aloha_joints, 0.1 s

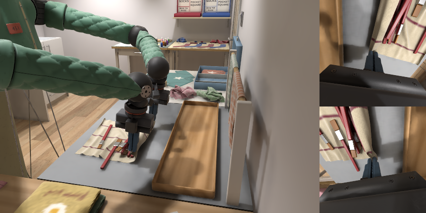R joints 89 59 -110 107 -91 74 -37, 700 -357 58, -12 2 -99, 99 -11 -12, 2. L joints 75 16 -91 90 -99 87 -21, 730 -113 55, -12 1 -99, -99 10 12, 2. Torso joints 714. Base. Camera 875 -1063 494, -11 92 -38, 99 12 -1
[1.305, 0.283, -1.590, 1.575, -1.720, 1.517, -0.375, 0.02, 1.561, 1.024, -1.928, 1.860, -1.587, 1.285, -0.638, 0.02, 0.714, 0.000, 0.000, 0.000]

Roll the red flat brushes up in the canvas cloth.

[1.307, 0.267, -1.579, 1.518, -1.673, 1.542, -0.420, 0.05, 1.559, 0.999, -1.919, 1.801, -1.527, 1.323, -0.685, 0.02, 0.714, 0.000, 0.000, 0.000]
